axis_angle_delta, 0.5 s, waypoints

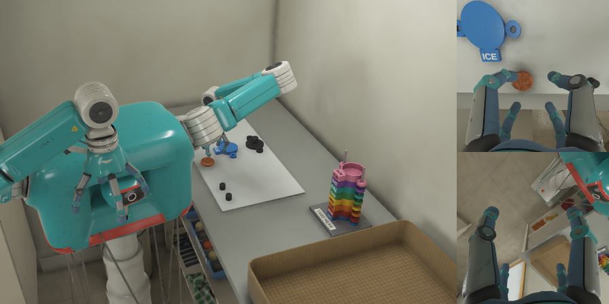R 345 -78 1313, 0 0 -100, 0 100 0, 126, tips 0 -73 123, 72 0 123, 0 72 123, -72 0 123. L -248 450 950, 0 0 -100, 79 62 0, 65, tips 0 39 123, 40 0 123, 0 -39 123, -39 0 123. Base. Camera 1149 -239 1925, -74 40 -54, 47 88 0

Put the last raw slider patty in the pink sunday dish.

right position: 0.0 0.0 0.0
left position: -2.6 -1.4 -1.3; rotation: 0.71 0.04 0.71 0.7; gripper: 6.5; thumb: 0.0 0.0 0.0; index: 0.0 0.0 0.0; middle: 0.0 0.0 0.0; ring: -0.1 0.0 0.0
base: 0.0 0.0 0.0
